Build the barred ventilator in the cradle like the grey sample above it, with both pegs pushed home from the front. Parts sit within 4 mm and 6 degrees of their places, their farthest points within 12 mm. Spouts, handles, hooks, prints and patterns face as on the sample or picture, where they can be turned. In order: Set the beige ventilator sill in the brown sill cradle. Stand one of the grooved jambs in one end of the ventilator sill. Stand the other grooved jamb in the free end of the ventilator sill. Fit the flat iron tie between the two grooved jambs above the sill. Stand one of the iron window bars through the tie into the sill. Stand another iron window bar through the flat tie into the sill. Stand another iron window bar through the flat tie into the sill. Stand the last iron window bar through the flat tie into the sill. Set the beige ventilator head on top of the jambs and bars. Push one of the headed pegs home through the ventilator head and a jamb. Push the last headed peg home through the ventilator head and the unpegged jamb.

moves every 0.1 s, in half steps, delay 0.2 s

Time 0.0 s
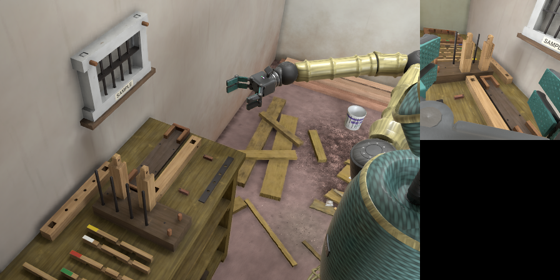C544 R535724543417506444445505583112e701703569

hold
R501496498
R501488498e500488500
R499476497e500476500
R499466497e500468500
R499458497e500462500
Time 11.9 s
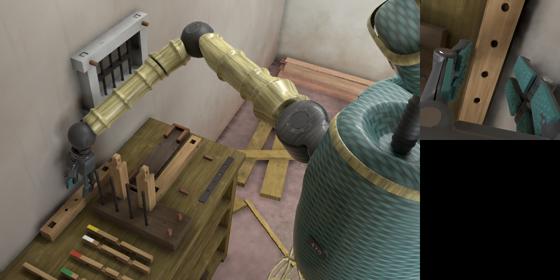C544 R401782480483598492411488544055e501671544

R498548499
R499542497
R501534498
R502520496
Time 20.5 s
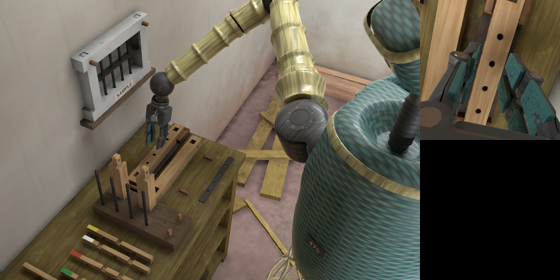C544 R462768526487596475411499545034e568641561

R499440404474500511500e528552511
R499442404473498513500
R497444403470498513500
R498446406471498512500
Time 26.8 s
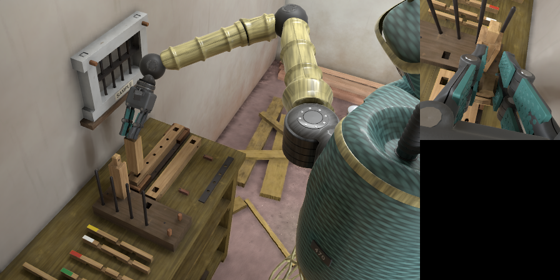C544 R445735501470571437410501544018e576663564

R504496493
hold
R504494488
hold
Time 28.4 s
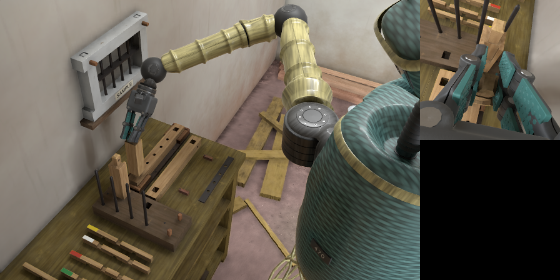C544 R445738500469572438410500544018e576663564

R498524504
hold
hold
hold
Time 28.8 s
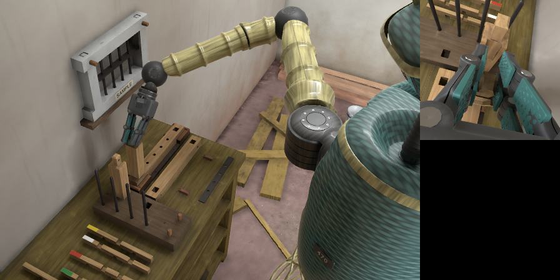C544 R446741499469572438410500544018e574665564

R499512497
R500518496
R500516496500500500500
hold
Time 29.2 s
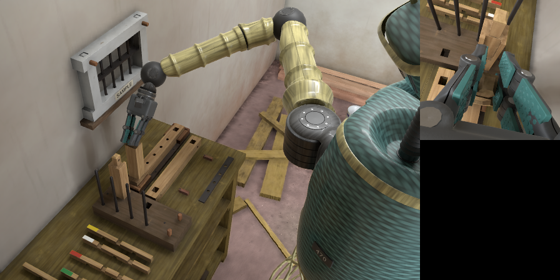C544 R445743500470571437410501545018e574666564

hold
hold
R502508496
R503502495500500500516
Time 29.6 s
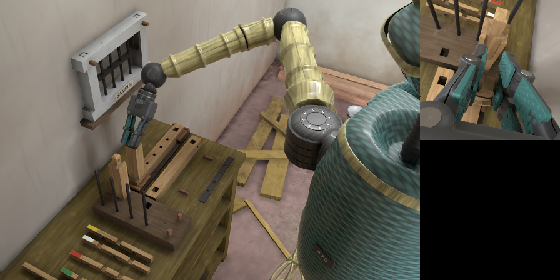C544 R445743500469571437411501545018e573666564

hold
hold
hold
hold
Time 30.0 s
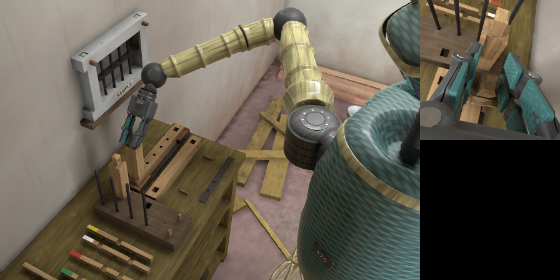C544 R445743500469571437411501545035e574666564

hold
R506486510
R513470523
R519458533
R525452534
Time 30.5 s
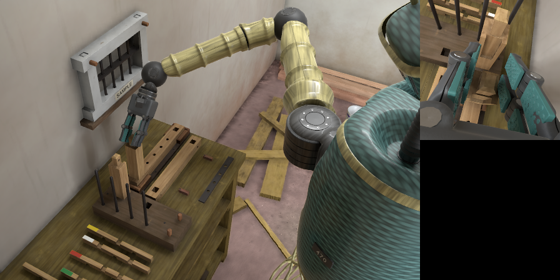C544 R446742502469571437411501545034e575666564

R540446523e550492495
R557444508e567492493
R576444486e576486489
R584450466e574480485
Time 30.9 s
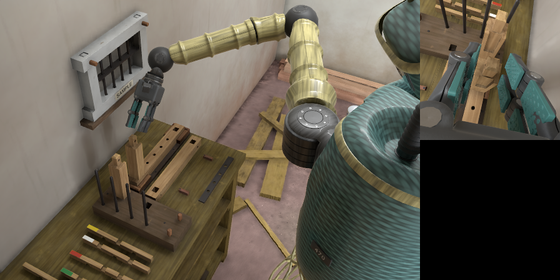C544 R452731508469571437411501545034e584663564

R586458446e570478483
R582466435e566484483
R575472436e556492485
R562478443e541498488
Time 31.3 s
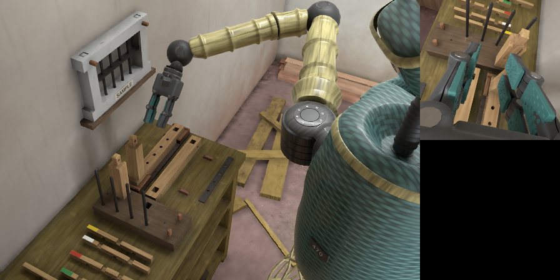C544 R469722502469571437411501545034e602657560

R545486458e529504493
R528494474
R508500493
hold
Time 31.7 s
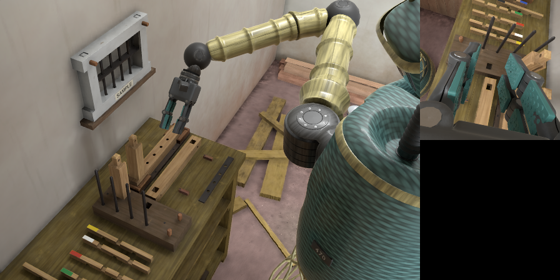C544 R482717490469572437411500545034e614654556

hold
R499502502500500500500
hold
R508494489e493466496
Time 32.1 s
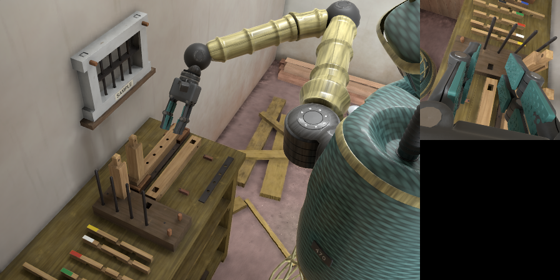C544 R481718491469571436410501545034e614655556

Re485440494
Re479432493
Re474438493
Re472438492
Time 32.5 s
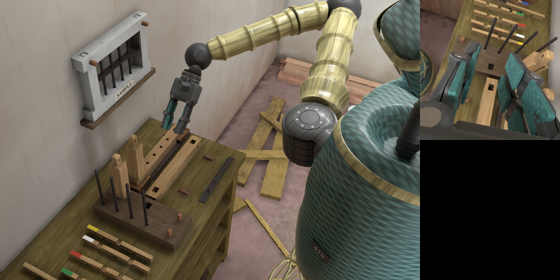C544 R482717490469571437411501545034e614647555

Re473440490
Re474440489
Re478440486
Re474440484
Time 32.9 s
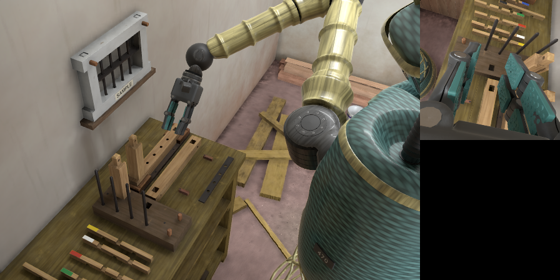C544 R483717490469571437411501545034e609632553

Re475442482
Re473446483
Re473450483
R504500497e470454484
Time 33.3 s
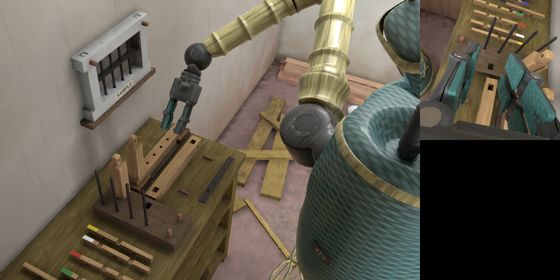C544 R482717491469571437411501545034e603619549

Re470458484
Re469458481
Re470458479
Re470458479
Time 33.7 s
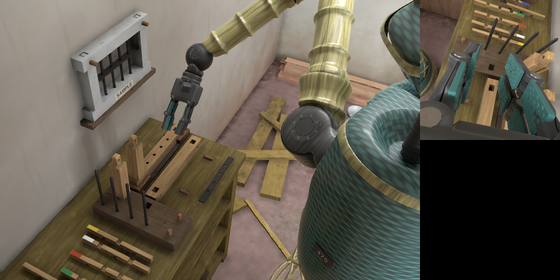C544 R483717490469571437411501545034e597608545

R503498495e470460479
Re467462480
Re467464480
Re468464479
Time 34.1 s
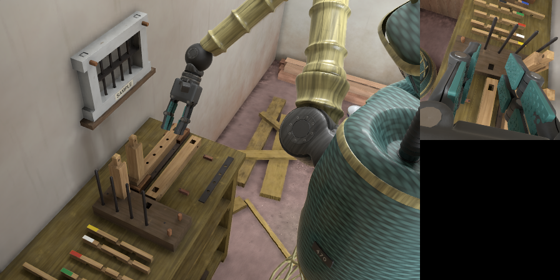C544 R482717490469571437411501545034e591599541

hold
hold
hold
hold
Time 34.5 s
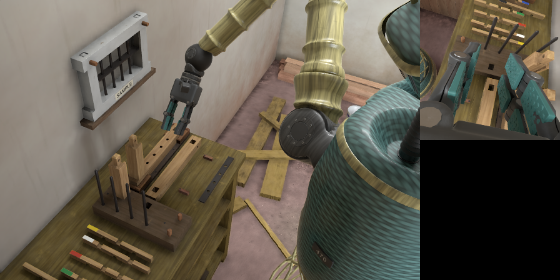C544 R482718490469571437411501545034e585592537

hold
hold
R486514497
R469528495500498500500
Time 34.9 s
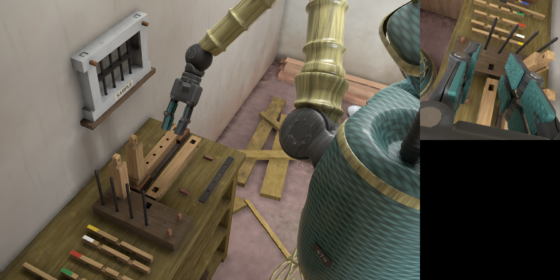C544 R482717490469571437411500545034e585592537

R445544493
R428550491500498500500
R417546490503498499500
R414536488
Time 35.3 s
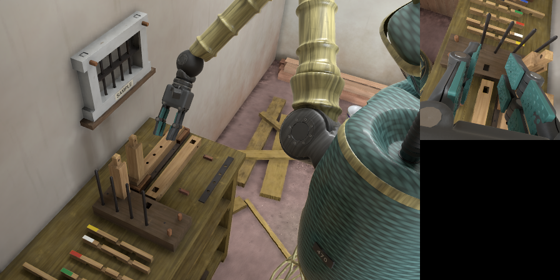C544 R474724489470571437410501544034e576597541

R418524488505500498500
R424514489508502498500
R432506491511504497500
R441502491510504498500
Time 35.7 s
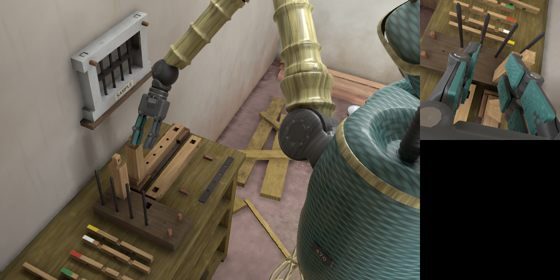C544 R455732488472573438410501543034e556604545

R450500491507502499500
R461498493505502498500
R471498496
R478498495
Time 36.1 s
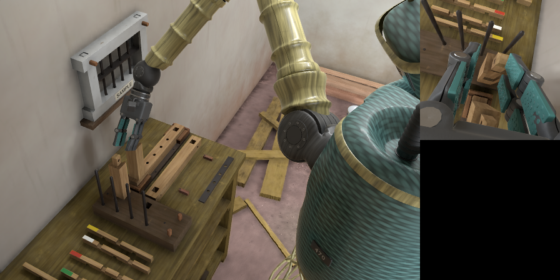C544 R443733486473578443410501544034e542602541

R490500497
hold
hold
hold
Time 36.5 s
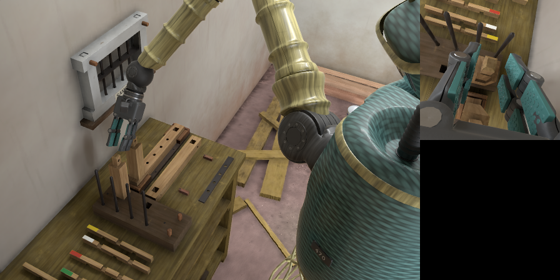C544 R439733486473578444411501545034e537602539

R498500499
hold
R496508495
R490520488
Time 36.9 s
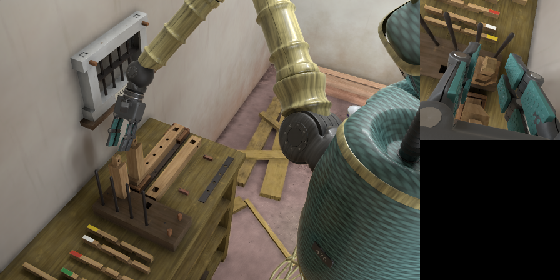C544 R438733486472578444411501545034e537603539

R485532478
R485538474502500501500
R488536471
R492528473
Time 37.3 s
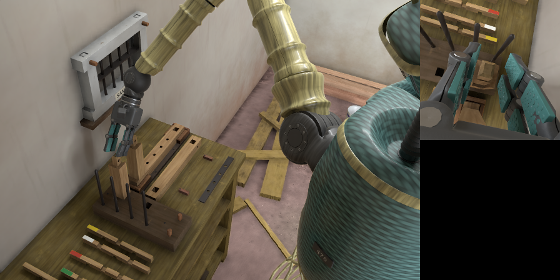C544 R436738483472578444411501545034e533606540

R495520479
R499510488
hold
hold
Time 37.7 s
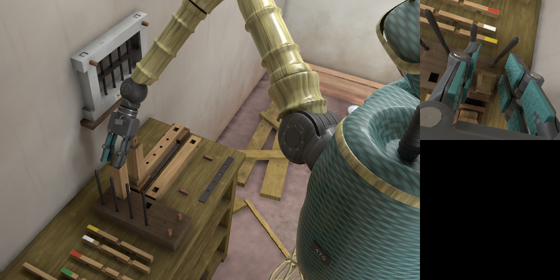C544 R434744479472578445411500545034e526610540

hold
R502498496
R502498496500500500466
hold
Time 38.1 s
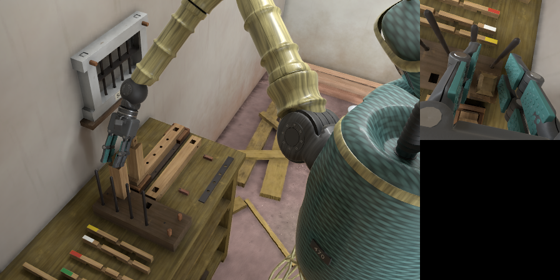C544 R434744478472578445411500545034e526610540

hold
hold
hold
hold
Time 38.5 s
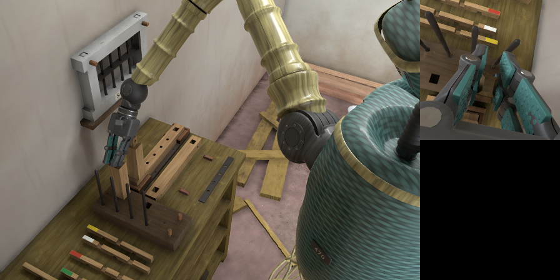C544 R434744478472578444411500545018e526610540

R500500500
hold
R498502504
R497502505
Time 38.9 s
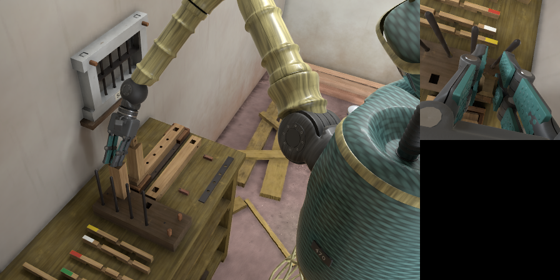C544 R434744478472578445411500545018e526610540

R497504505
hold
hold
R498482504
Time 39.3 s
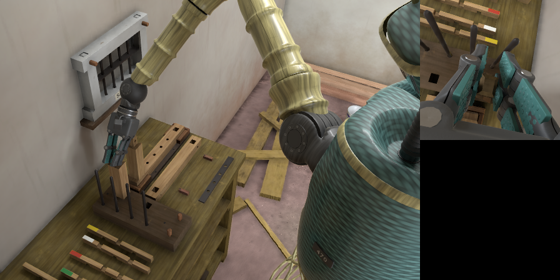C544 R434744479473578444411501545018e526612540

R501460503
R507438499502502501500
R518434496502508501500
R535444494502518501500
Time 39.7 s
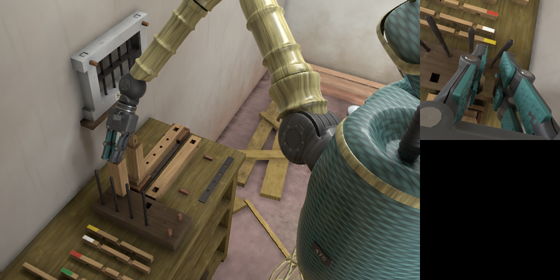C544 R433739480473578444411501545019e528609540

R548462494502528501500
R554476497500536500500
R553484503500538500500
R550492509500536500500
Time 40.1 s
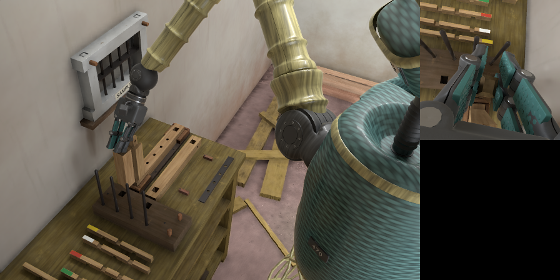C544 R440730481464579450419500559018e538596535

R547498514501536498500
R544502524501538498500
R539504532500538500500
R533506540498538499500
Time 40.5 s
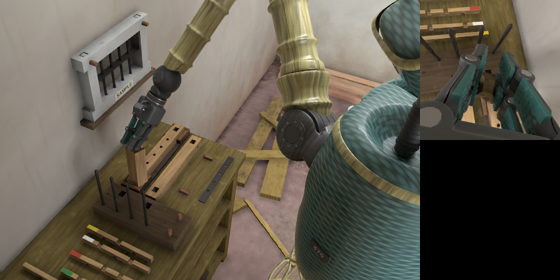C544 R451728483451579463439500579018e549590533

R527508551498538499500
R519510558499538497500
R517508552501538498500
R518500546501538498500
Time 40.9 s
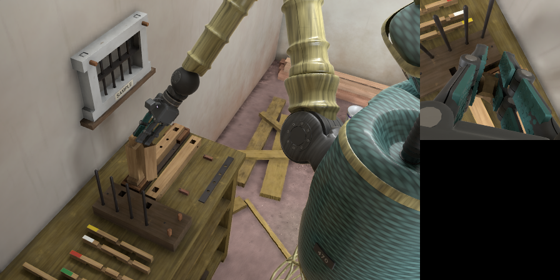C544 R458729492442579477464501593018e559590535

R518496543502538501500
R516494542502538501500
R511498542500538500500
R506500544500538500500
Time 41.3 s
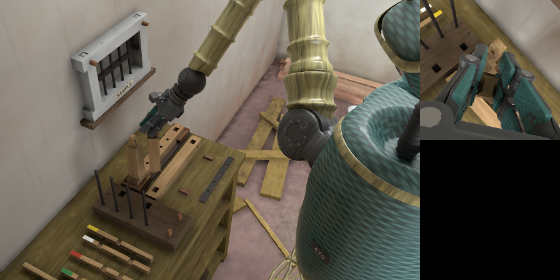C544 R461730503439579494492501600018e564589535

R502502547501538498500e486498497
R499502552501538498500e480494494
R498504554500538500500e482496495
R500502547500538500500e484498496
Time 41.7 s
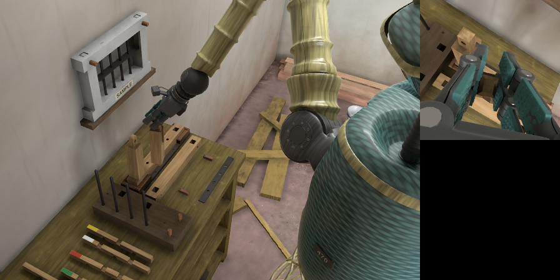C544 R463730513440579512520501598018e565589535

R503498540502538501500e480498496
R504496539502538501500e476498494
R504496539502538501500e475500496
R504498539501538498500
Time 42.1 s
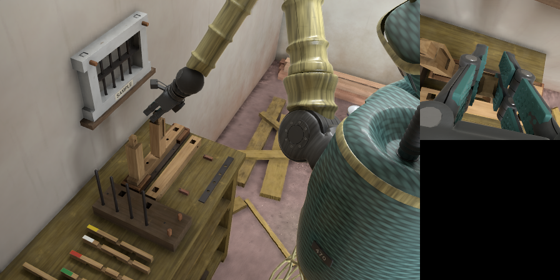C544 R463731524446579528547501588018e561588534

R504500539501538498500
R502502542500538500500e475504500
R502502542500538500500e476504498
R506500540500538500500e474504497
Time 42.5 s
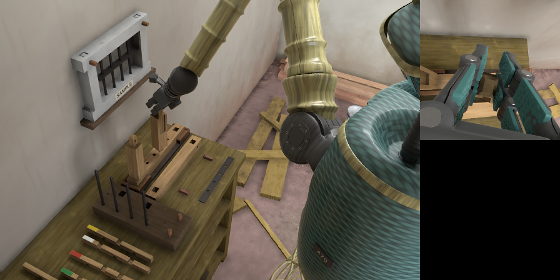C544 R463730532456579543570500571018e556588533

R507498538502538501500e474504497
R509498534502538501500e473506499
R509498534502538501500e473508499
R511500535500538500500e475510500
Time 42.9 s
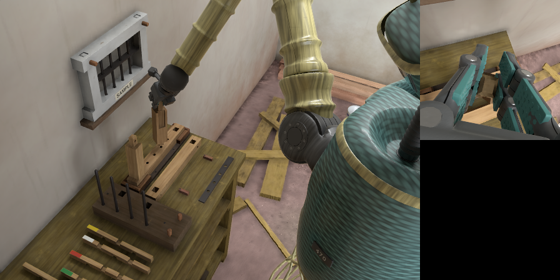C544 R464731542470579553587500549018e550589533

R510500537500538500500e477510501
R510502537501538498500e478512504
R512504536501538498500e479512505
R513504534502538501500e482512504
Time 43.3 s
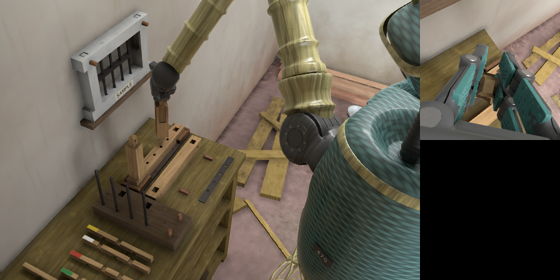C544 R466731550486579559598500522018e545590533

R515500535502538501500e484512505
R519500533500536500500e486512506
R521500529500536500500e486512506
R521502525502534501500e486514506
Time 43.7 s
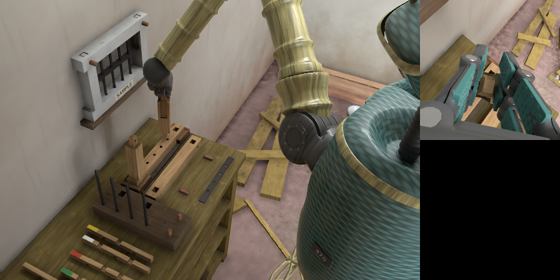C544 R469733558504579561600500493018e541593534

R519502524503530499500e488514505
R520500522501526498500e490514506
R521500520500524500500e492512507
R522502519502520501500
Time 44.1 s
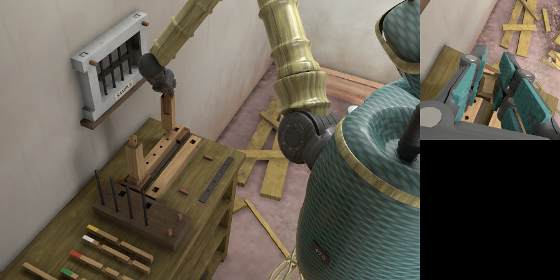C544 R472734565519579558595499470018e539595535

R524502519502516501500
R523502517500510500500
R518500512500506500500
R512498504
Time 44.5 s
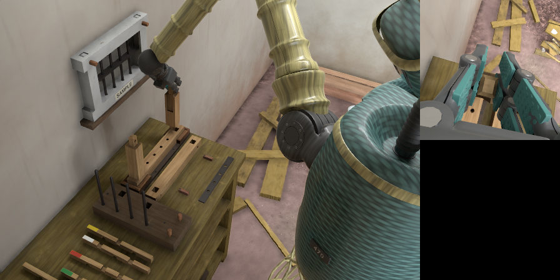C544 R477735570527579555590500457018e539596535

hold
hold
hold
hold
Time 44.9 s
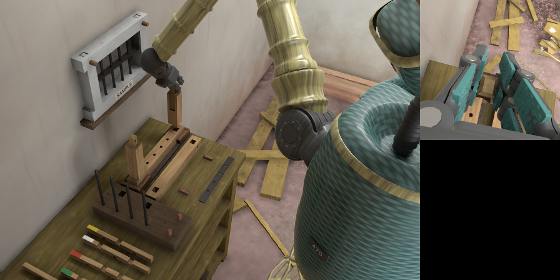C544 R478735572528579555589500455018e541595536

hold
R505496491
hold
hold
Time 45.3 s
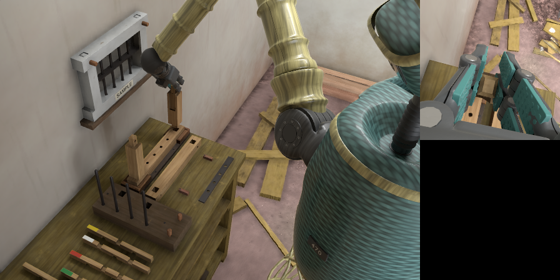C544 R478735571528579555589500455018e541595535

hold
R501500498
hold
R501508498e479522509
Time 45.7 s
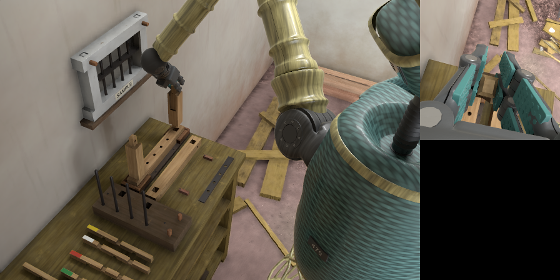C544 R479735570528579555589500455018e542594535

R504518497e476526512
R504522497501500503500e476532515
R501522498e479530514
R500526500e477530513
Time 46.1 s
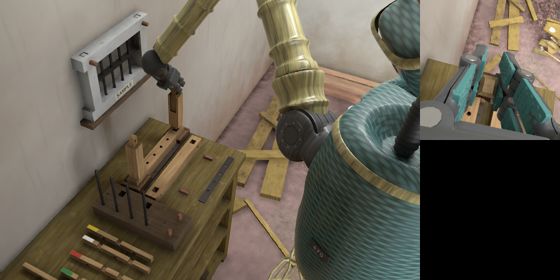C544 R479737570528579555589500455018e540595535

R499538502498500499500e471536516
R499548506e470540518
R495558513e472538514
R496560516
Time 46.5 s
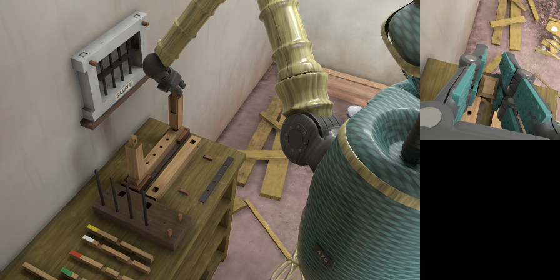C544 R480738568526578556589503455019e538598537

hold
R495510509500500500500e500500500
hold
R497510510
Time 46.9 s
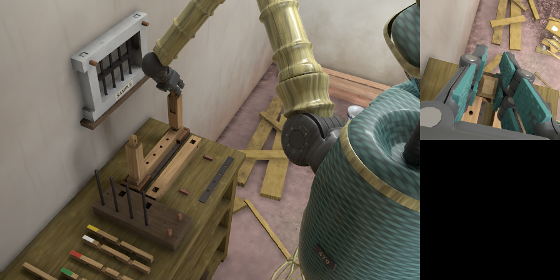C544 R479738569526579555589502455018e537599537

hold
hold
R501508498
R499506502
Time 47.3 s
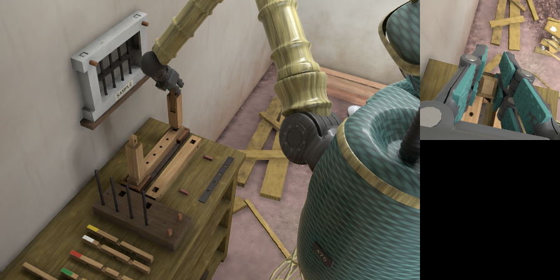C544 R478738570527579555589501455018e538599537

R499504502
R500502500
R501500498
R502498496
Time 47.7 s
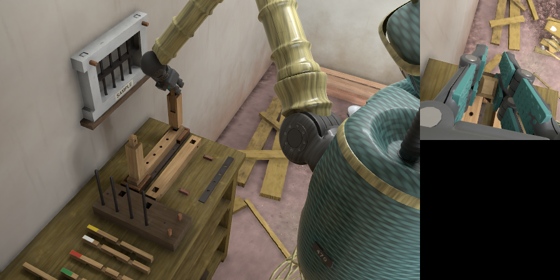C544 R478738571527579555589500455018e538599537

R504496497499500502500
R504492497
R505490498496500503500
R506494497494500503500
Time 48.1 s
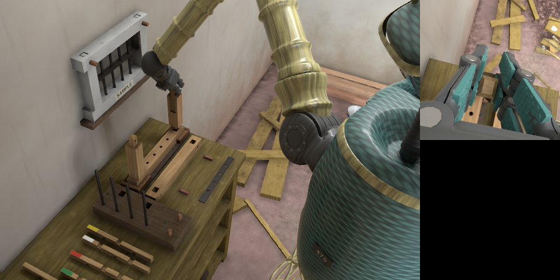C544 R478737570527579555589501455018e538599537

R506496497495500504500
hold
hold
hold
